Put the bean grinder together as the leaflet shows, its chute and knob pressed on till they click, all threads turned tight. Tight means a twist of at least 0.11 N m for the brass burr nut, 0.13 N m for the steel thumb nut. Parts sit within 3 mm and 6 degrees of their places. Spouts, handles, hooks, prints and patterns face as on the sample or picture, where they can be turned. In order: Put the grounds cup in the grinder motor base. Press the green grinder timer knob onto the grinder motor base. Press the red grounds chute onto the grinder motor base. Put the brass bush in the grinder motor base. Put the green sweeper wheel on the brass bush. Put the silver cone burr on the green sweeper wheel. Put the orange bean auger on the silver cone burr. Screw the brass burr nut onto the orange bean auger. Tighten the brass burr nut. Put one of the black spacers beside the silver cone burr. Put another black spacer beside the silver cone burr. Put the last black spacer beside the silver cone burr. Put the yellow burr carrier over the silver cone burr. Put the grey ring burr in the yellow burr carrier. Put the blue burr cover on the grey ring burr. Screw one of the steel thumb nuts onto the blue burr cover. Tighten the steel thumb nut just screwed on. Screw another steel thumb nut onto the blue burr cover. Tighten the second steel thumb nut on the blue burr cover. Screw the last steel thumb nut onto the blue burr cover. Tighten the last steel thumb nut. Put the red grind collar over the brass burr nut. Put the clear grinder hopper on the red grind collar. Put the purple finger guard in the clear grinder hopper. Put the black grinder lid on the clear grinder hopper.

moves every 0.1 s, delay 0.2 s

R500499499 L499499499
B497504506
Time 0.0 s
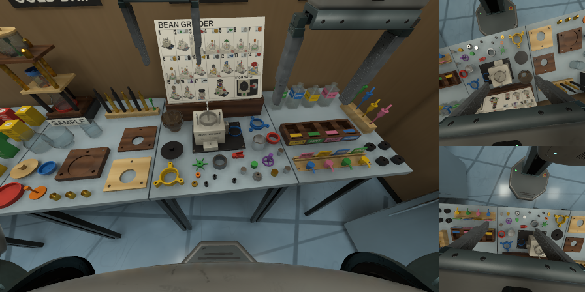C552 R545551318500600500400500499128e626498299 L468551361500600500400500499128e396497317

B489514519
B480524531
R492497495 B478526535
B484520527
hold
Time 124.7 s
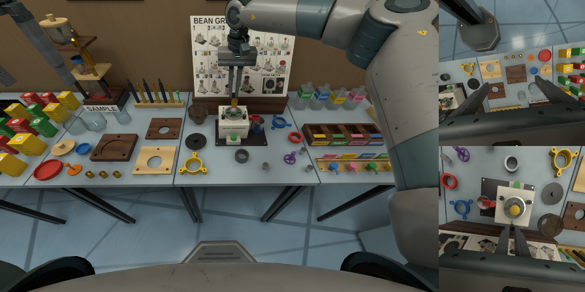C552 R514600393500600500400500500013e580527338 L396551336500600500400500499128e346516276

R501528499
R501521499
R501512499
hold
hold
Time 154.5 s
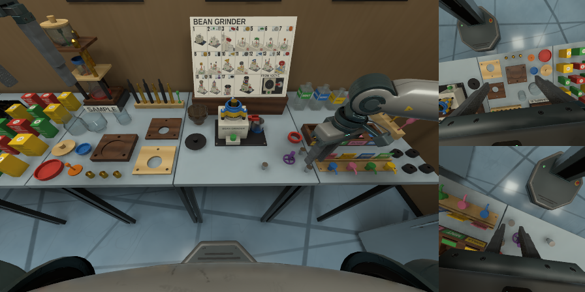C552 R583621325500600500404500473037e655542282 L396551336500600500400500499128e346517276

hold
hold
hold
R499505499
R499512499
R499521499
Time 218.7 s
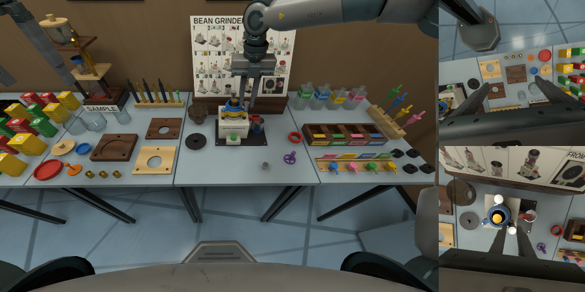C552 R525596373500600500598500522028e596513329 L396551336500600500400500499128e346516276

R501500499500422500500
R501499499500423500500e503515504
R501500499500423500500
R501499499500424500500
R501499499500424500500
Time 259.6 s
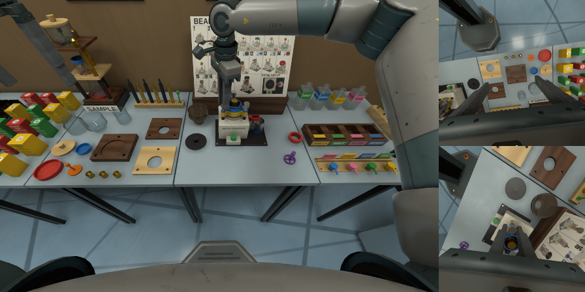C552 R503597373500600500453500588028e581523337 L396551336500600500400500499128e346517276

R501499499500425500500e499512503
R501499499500425500500
R501499499501425500500
R501499498500430500500
R501500498500441500500
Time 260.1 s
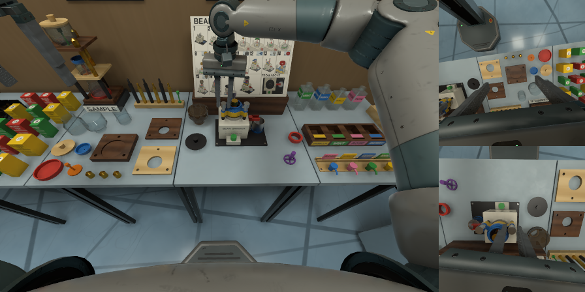C552 R503597373500600500400500503028e581527338 L396551336500600500400500499128e346517276

R501499499500458500488
R501499499500475500500e499501500
hold
hold
R501499499500508500493
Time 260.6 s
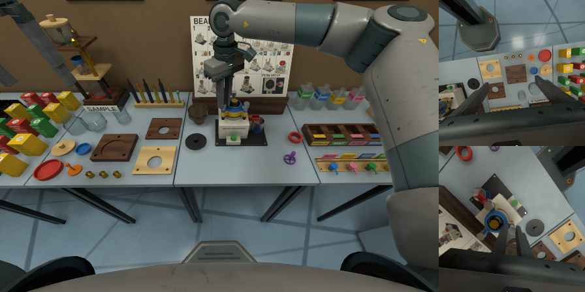C552 R503597373500600500425500433021e581531338 L396551336500600500400500499128e346517276

R501499499500527500504
R501499499500547500500
R501499499500562500500
R501499499500570500500
R501499499500574500500e498490498
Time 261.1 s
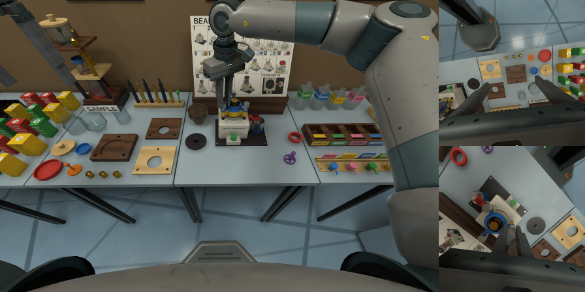C552 R503597373500600500414500449021e581529338 L396551336500600500400500499128e346516276

R501499499500575500500
R501499499500576500500
R501499499500576500500e496488498
R501499499500576500500
R501499499500576500500
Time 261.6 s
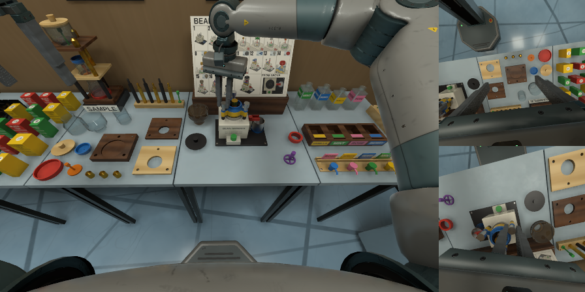C552 R503597373500600500411500545021e581525337 L396551336500600500400500499128e346516276

R501499499500576500500
R501499499500577500500e494486497
R501499499500578500500
R501499499500579500500
R501499498499580500500e493484496
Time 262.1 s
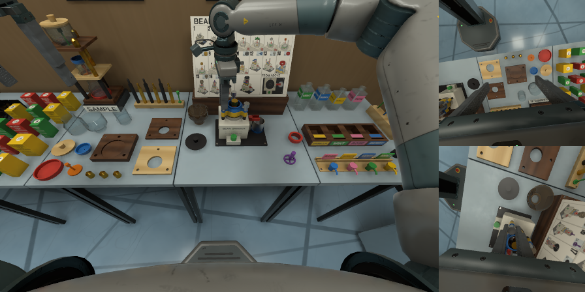C552 R503597373500600500506500600021e580519336 L396551336500600500400500499128e346517276

R501499498499580500500
R501499498499580500500
R501499498500579500500
R501499498500579500500e490482494
R501499498500579500500
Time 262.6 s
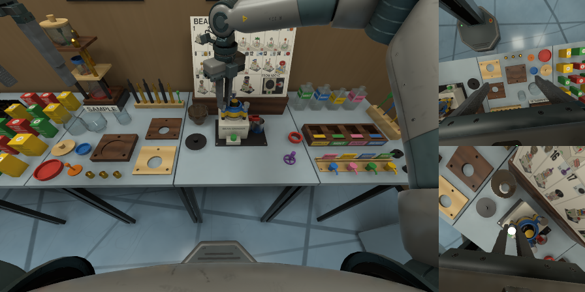C552 R503597373500600500592500539021e577512334 L396552336500600500400500499128e346517276

R501499498500579500500
R501499498500579500500e486479492
R501499498500579500500
R500499498499579500500
R500499498499580500500
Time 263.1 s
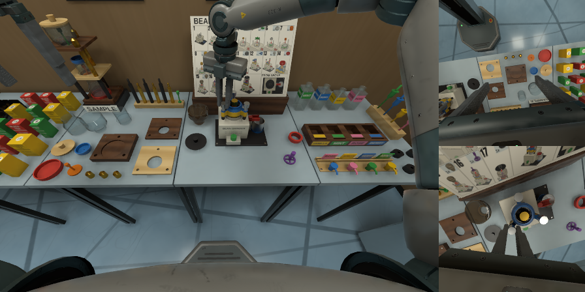C552 R503597373500600500577500436021e573503330 L396551336500600500400500499128e346517276

R500499498499577500500
R500499498500566500500
R500499498500551500500
R500499499500532500500
hold
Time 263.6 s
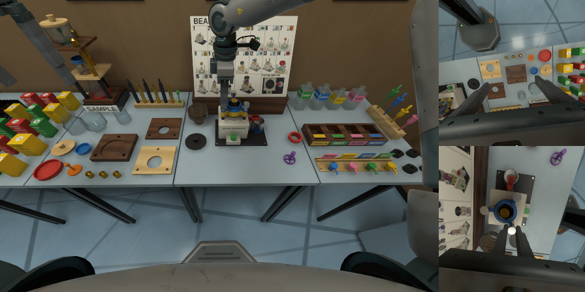C552 R503597373500600500492500400021e568496327 L396551336500600500400500499128e346517276

hold
hold
hold
hold
R500499499500500500510
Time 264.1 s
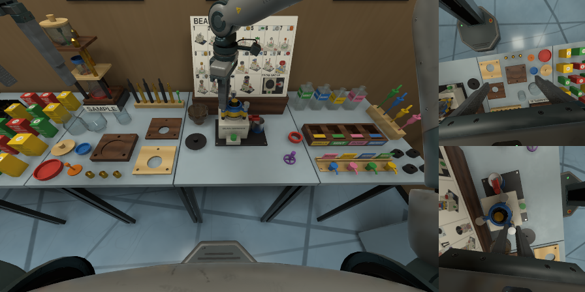C552 R503597373500600500464500407021e566494326 L396551336500600500400500499128e346517276

R500499499500499500507
hold
hold
R502499498500490500500
R502499498500474500500
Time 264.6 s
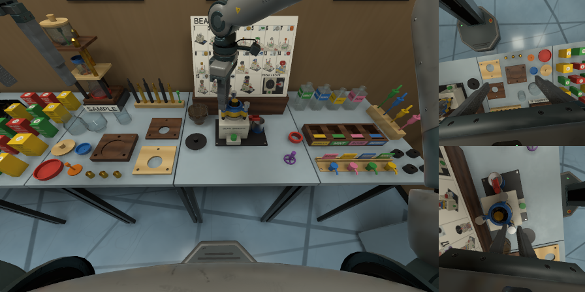C552 R503597373500600500465500407028e566494326 L396551336500600500400500499128e347517276

R501499499500455500500
R501499499500441500500
R502499499500434501500e514521511
R502499499500430501500
R501499499501429501500
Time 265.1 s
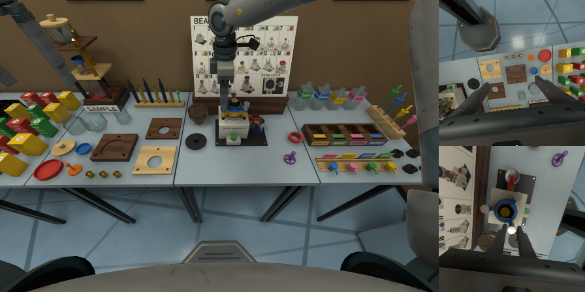C552 R503597373500600500522500402028e570499329 L396551336500600500400500499128e346516276

R501499499501428500500
R501499499501428500500
R501500499500428500500
R501500499500428500500
R501499499500429500500e506520507
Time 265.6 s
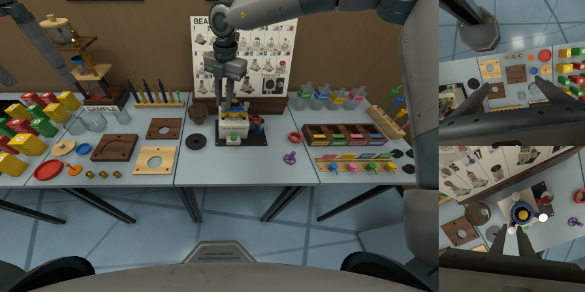C552 R503597373500600500590500456028e575506331 L396551336500600500400500499128e346517276

R502499499501429500500
R501499499501428501500
R501500499500428500500
R501499499500428500500e503517505
R501499499500428500500
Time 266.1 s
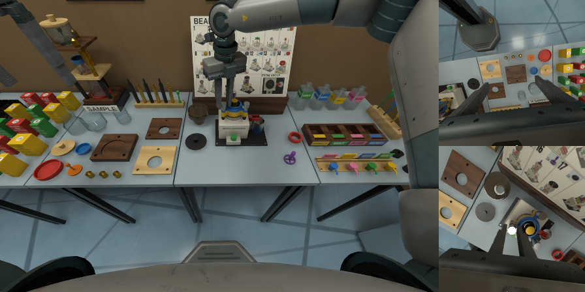C552 R503597373500600500585500552028e578513334 L396551336500600500400500499128e346517276

R501499499500428500500
R501499498500435500500
R501499499500447500500
R501499499500463501482
R501500499500479500500
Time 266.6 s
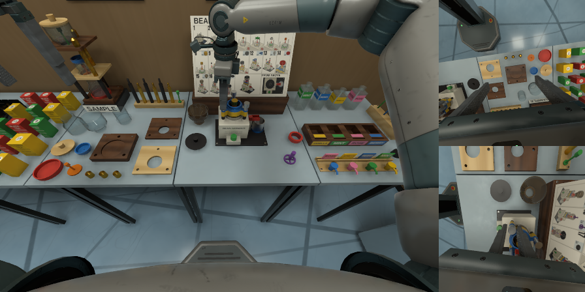C552 R503597373500600500506500600028e580519336 L396551336500600500400500499128e346516276

R501499499
hold
R501499499500509500500e497497500
R501499499500528500500
R501499499500547500500
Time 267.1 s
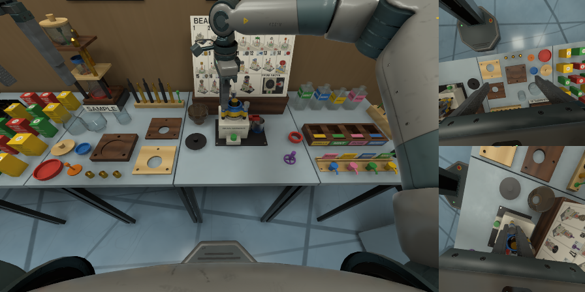C552 R503597373500600500481500598020e580522336 L396551336500600500400500499128e346516276

R501499499500562500500
R501499499500570500500e494487497
R501499498500574500500
R501499498500576500500
R501499498500576500500e492483495
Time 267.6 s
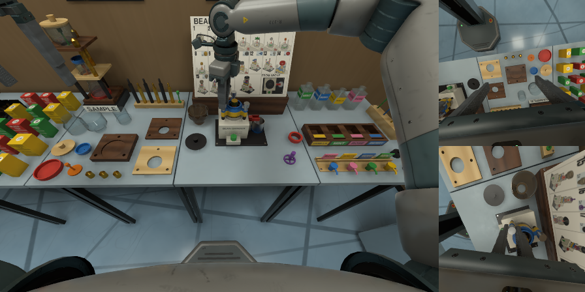C552 R503597373500600500559500581020e579517335 L396551336500600500400500499128e346517276

R501499498500576500500
R501499498500576500500
R501499498500576500500e489481494
R501499498499576500500
R501499498499576500500
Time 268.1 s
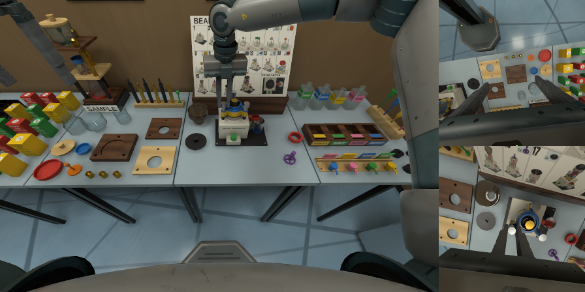C552 R503597373500600500600500499020e577511333 L396551336500600500400500499128e346516276

R501499498499576500500
R501499498500576500500
R501499498500576500500e482479491
R501499499500570500500
R501499499500558500500
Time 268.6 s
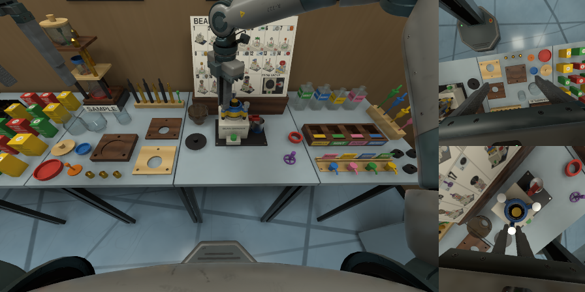C552 R503597373500600500550500413021e573503330 L396551336500600500400500499128e346517276

R502499499499541500500
hold
R502499498500511500500
hold
R501499498500502500500
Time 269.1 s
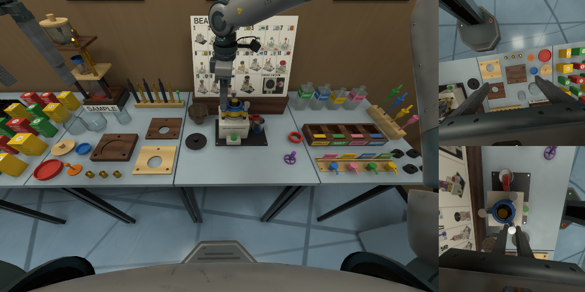C552 R503597373500600500487500401021e568496327 L396551336500600500400500499128e347516276

hold
R501499498500502500500
R501499498500507500500
R502499498500514500500
R502499498500516500500
R502499498500516500500
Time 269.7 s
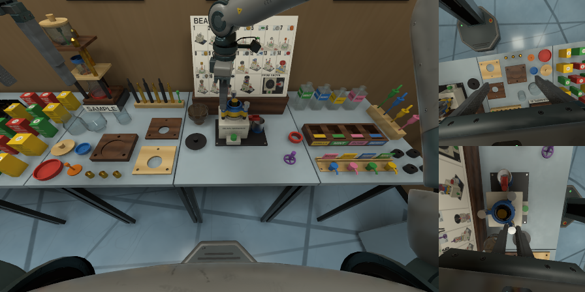C552 R503597373500600500484500401020e568495327 L396551336500600500400500499128e346516276

hold
hold
hold
hold
hold
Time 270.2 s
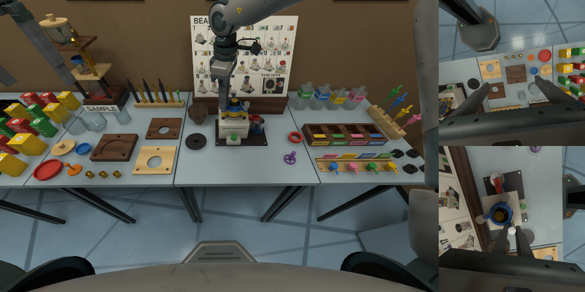C552 R504597373500600500468500405021e567494326 L396551336500600500400500499128e346516276

R501499499500501500510
R501499499500501500508
hold
hold
R501495499
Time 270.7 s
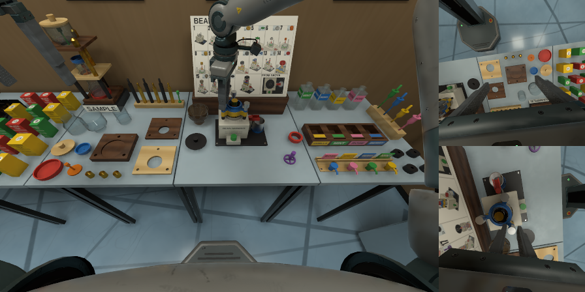C552 R504597373500600500467500406029e566494326 L396551336500600500400500499128e346516276

R501486498
R506474498500499500500
R515462497500497500500
R528462496500486500500
R542473495500469500500
R553489494500452500500
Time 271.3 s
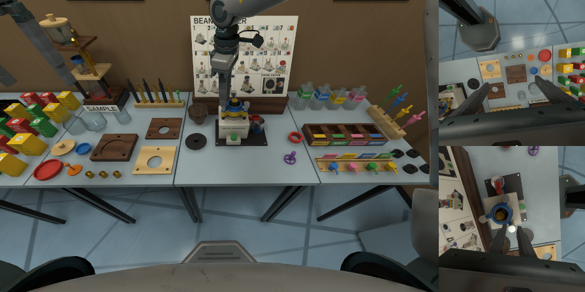C552 R505591373500600500468500405029e568491324 L396551336500600500400500499128e347516276

R560503493500440500500
R562510493500434500540
R561513493500431500540
R558513492500430500540e557529493
R556513492500430500512
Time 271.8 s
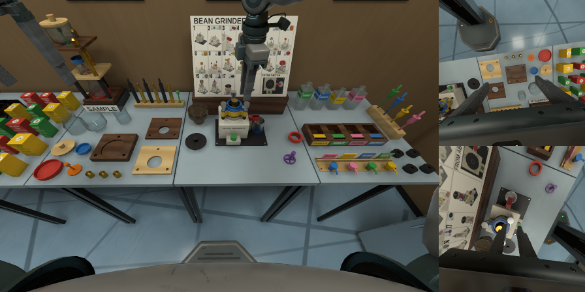C552 R524586371499600500529500404030e590494321 L396551336500600500400500499128e346516276

R556513493500430500500
R556513493501430500500
R556514493501430500500e547530484
R557513493501431500500e544528482
R558515493500432499500e545536481
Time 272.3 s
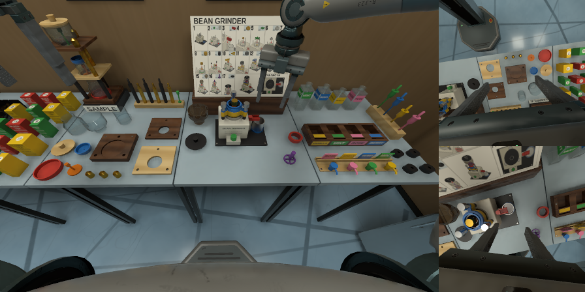C552 R547591369499600500595501470074e613506317 L396551336500600500400500499128e346517276

R560517493500433499500e548553481
R560524493500438500500e548563479
R557535493500449500500e541559479
R547547494500464500500
R531557495500479499500
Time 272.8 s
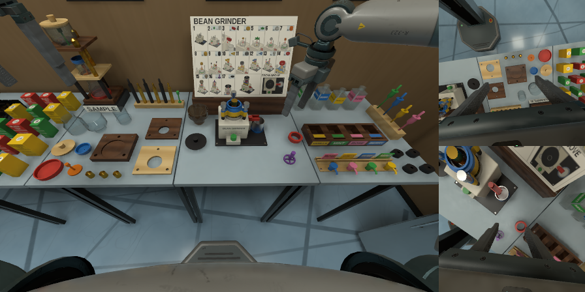C552 R570598366499600500580501560074e633523308 L396551336500600500400500499128e346517276

R516559497
R507550498
R502536499
R501519499
hold
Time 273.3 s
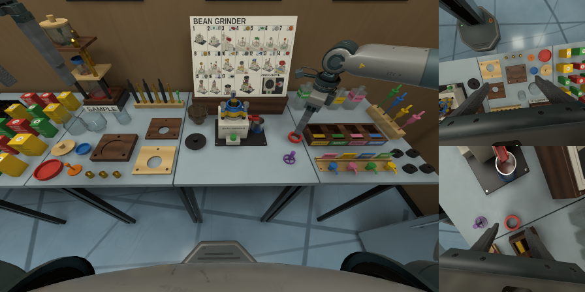C552 R582619365500600499557501582074e640539304 L396551336500600500400500499128e346517276

hold
hold
hold
R499505499
R499511499501500501500
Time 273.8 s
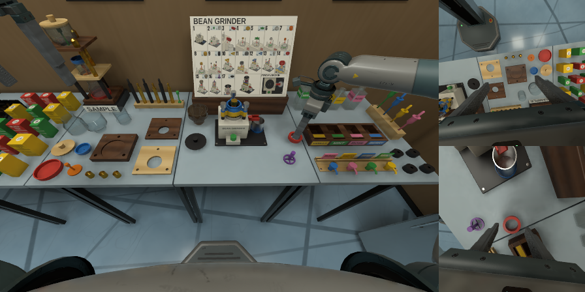C552 R583624365500600500557500582074e641541304 L396551336500600500400500499128e346517276

R499519499
R500523499e498508503
R500522499
R500516499
R500509499
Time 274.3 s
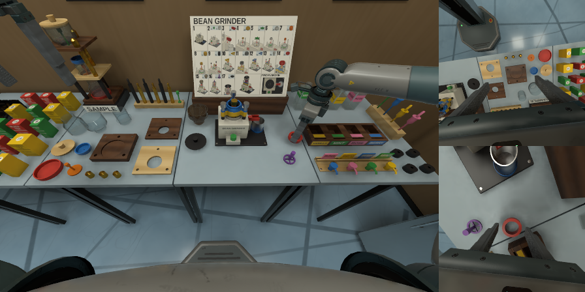C552 R582630365499600500557500582074e641543304 L396551336500600500400500499128e346517276

R500504499
hold
hold
R500499499500500500481
hold
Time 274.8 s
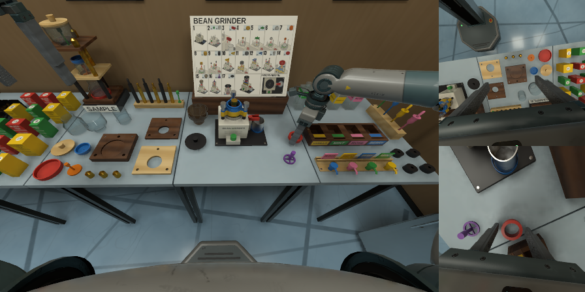C552 R582633365499600500557500582074e640545305 L396551336500600500400500499128e346516276

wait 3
R500499499500500500496
hold
hold
R501491499
R500480499
R499461499
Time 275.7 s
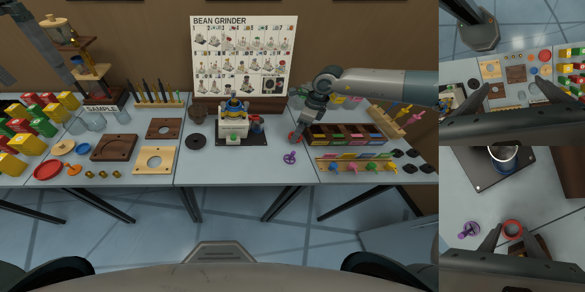C552 R582633365499600500557500582057e640544305 L396551336500600500400500499128e346516276

R495446500
R486437502
R474436504500499500500e483468513
R459443507
R448452510500498499500
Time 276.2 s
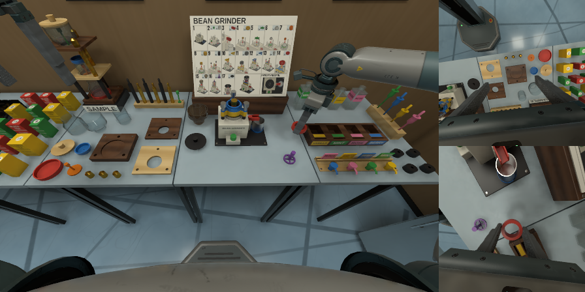C552 R580616365499600501557500582057e640539304 L396551336500600500400500499128e346517276

R440460511500498499500
R436465512500497500500
R434467513500497500500
R434467513500497501500e446479533
R434467512500497501500
